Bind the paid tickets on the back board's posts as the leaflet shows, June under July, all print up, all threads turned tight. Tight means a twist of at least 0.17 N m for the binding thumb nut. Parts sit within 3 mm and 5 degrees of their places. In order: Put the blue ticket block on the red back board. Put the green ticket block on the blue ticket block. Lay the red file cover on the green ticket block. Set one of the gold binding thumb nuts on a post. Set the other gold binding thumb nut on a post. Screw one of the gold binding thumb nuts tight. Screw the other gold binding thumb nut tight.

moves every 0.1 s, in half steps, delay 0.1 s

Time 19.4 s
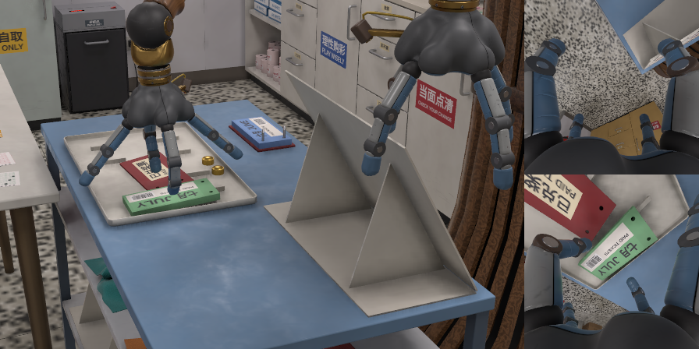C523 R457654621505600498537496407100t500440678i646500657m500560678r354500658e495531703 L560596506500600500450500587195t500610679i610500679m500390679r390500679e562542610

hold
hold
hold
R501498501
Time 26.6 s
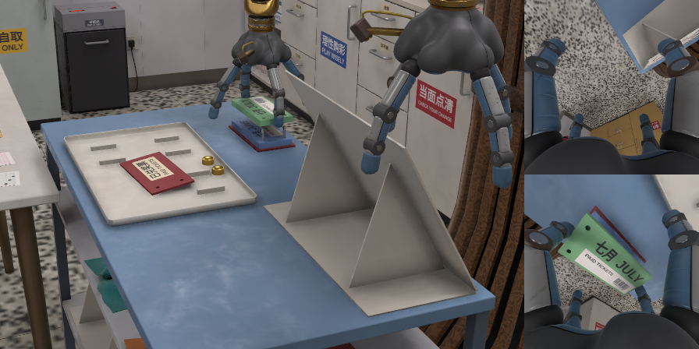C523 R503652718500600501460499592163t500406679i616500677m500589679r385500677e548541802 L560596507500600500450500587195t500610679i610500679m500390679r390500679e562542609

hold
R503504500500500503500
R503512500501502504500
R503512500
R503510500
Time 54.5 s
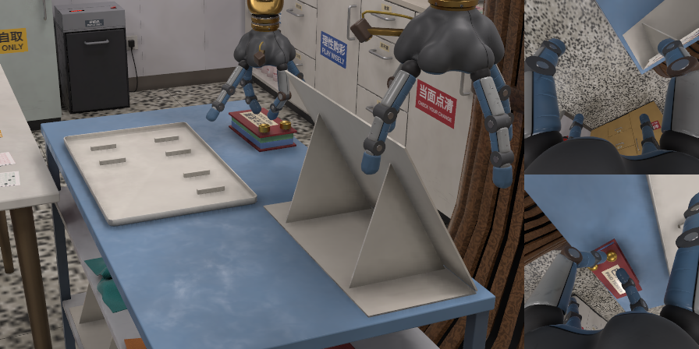C523 R504648700500600500437500578032t500474678i644500659m501525678r363500665e528536793 L560596507500600500450500587195t500610679i610500679m500390679r390500679e562542609

Rt500494502i499500500m499507502r497500497
Rt500473507i492500506m500528507r507500504
Rt500449507i480500512m500556506r515500509
Rt500439501i480500512m500568500r521500511
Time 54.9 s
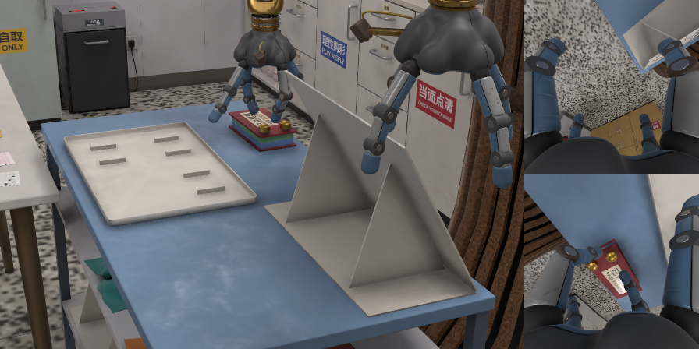C523 R505648700500600500437500578090t500444686i631500670m500554686r371500671e528536793 L560596507500600500450500587195t500610679i610500679m500390679r390500679e562542609

Rt500450494i479500509m500556493r519500507
Rt500468493r511500504
Rt500484495
Rm500504498
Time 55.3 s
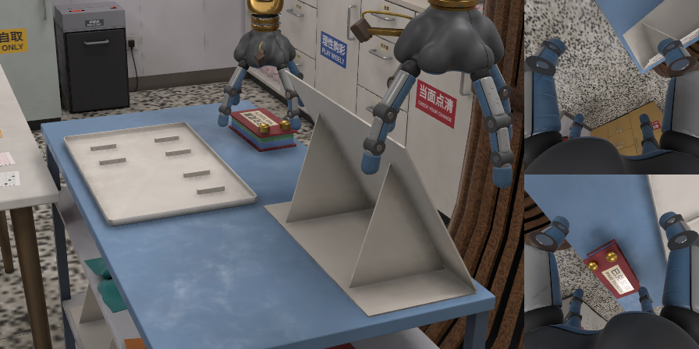C523 R505648700500600500437500578195t500391680i611500679m500609679r389500679e528536793 L560596507500600500450500587195t500610679i610500679m500390679r390500679e562542609

hold
Rt500501500
R503498500500498500500t500504500i498500500m500498500r502500500
R503498500500484500500t500510500i492500500m500493500r508500500
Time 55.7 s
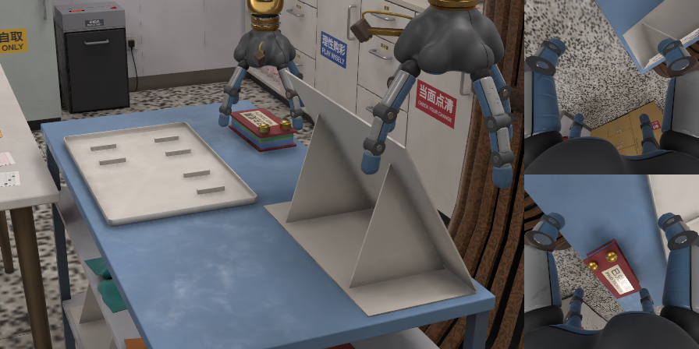C523 R505648700500600500437500577195t500391679i609500679m500609679r390500679e528536793 L560596507500600500450500587195t500610679i610500679m500390679r390500679e562542609

R503498497500462500500t500512500i488500500m500488500r512500500e458470488
R503500497500434500500t500510500i488500500m500488500r510500499
R501500499500410500500t500507500i489500500m500489500r510500499e419434470
R503500500500396500500t500505500i489500500m500489500r511500500
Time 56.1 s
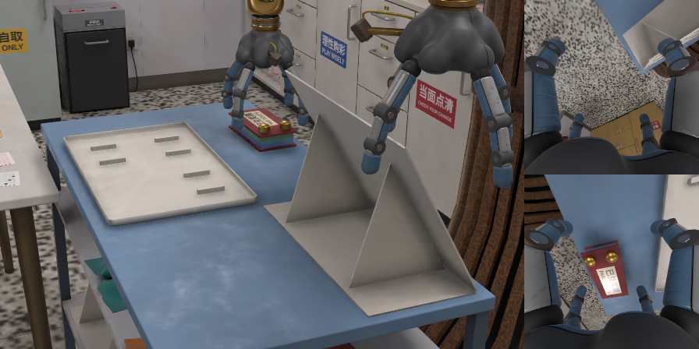C523 R505648699500600500408500539170t500405679i594500679m500594679r405500679e516526789 L560596507500600500450500587195t500610679i610500679m500390679r390500679e562542609

R503500500500394500500t500505500i488500500m500488500r512500500e413422450
R503500500501394499500t500506500i488500500m500488500r512500500
R503500500501396499500t500507500i488500500m500488500r512500500e422426431
R503500500499400499500t500508500i488500500m500488500r512500500
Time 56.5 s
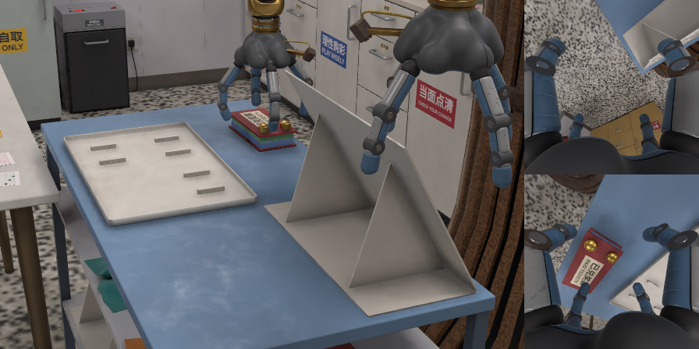C523 R505649700499600500409499460147t500413679i579500679m500579679r420500679e498509777 L560596507500600500450500587195t500610679i610500679m500390679r390500679e562542609

R501498499499404499500t500509500i488500500m500488500r512500500e448446437
R503498500501408499500t500509500i488500500m500488500r512500500e471472461
R503500500501410499500t500509500i488500500m500488500r512500500e490494484
R503500500500410500500t500509500i488500500m500488500r512500500e497502491
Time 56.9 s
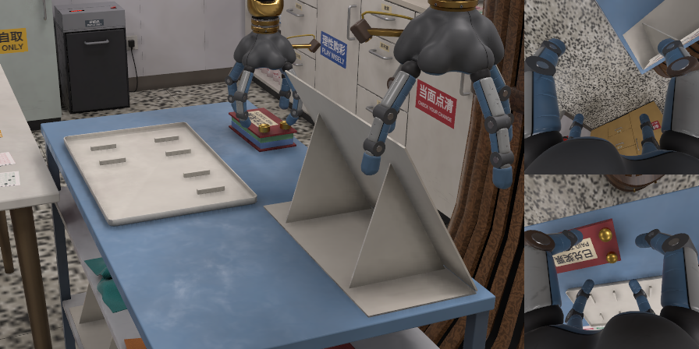C523 R504649699500600500459500409121t500424679i565500679m500565679r435500679e491502769 L560596507500600500450500587195t500610679i610500679m500390679r390500679e562542609

R503500500500408500500t500510500i488500500m500488500r512500500e499502496
R503500500500408500500t500512500i488500500m500488500r512500500e500506494
R504500499500408500500t500512500i488500500m500488500r512500500e500504497
R503500497500408500500t500512500i488500500m500488500r512500500e499504496
